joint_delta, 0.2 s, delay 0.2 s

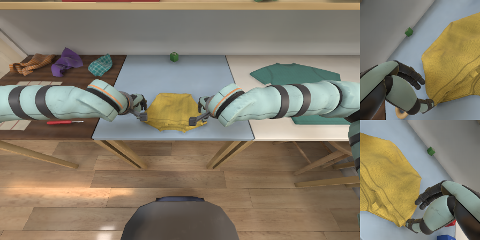R joints 93 57 -72 131 82 -106 123, 490 -84 73, 1 0 -100, 100 10 1, 30, tips 13 18 104, 18 61 105, 3 61 105. L joints 90 70 -71 133 79 -94 113, 500 145 74, 1 -1 -100, -100 8 -1, 30, tips 12 -18 104, 18 -61 105, 4 -61 105. Torso joints 121. Base. Head 0 40. Camera 230 0 447, 54 0 -84, 0 -100 0

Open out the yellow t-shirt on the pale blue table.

R502501497508506494511500t500499500i500501500m500501501 L500502498505504496506501t500500500i499499501m500499500 E500500
